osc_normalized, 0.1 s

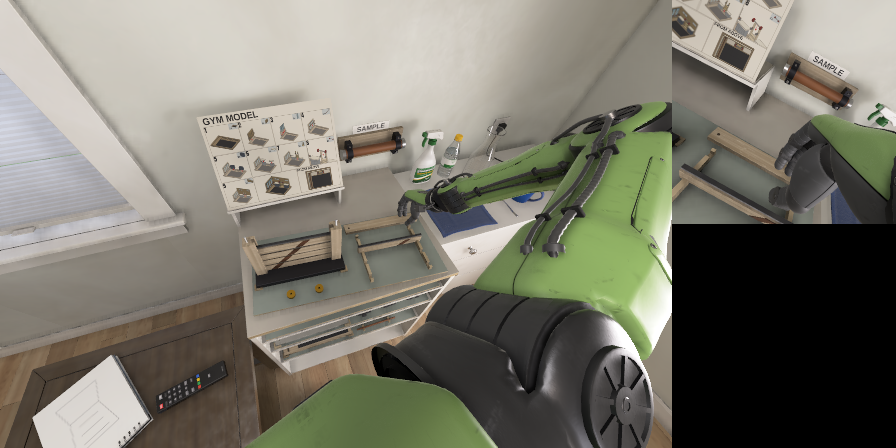R 417 -505 171, 4 12 -99, 94 -34 0, 23, tips 15 28 125, 23 66 126, 6 66 125, -10 40 66. Base. Head -33 52. Camera 113 -41 785, 52 -34 -79, -55 -84 0

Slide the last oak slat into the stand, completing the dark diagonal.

[-0.005, 0.001, -0.060, 0.000, 0.000, 0.000, 0.53, 0.000, 0.000, 0.000, 0.000, 0.000, 0.000, 0.000, 0.000, 0.000, 0.000, 0.000, 0.000, 0.000, 0.000, 0.000, 0.000, 0.000]
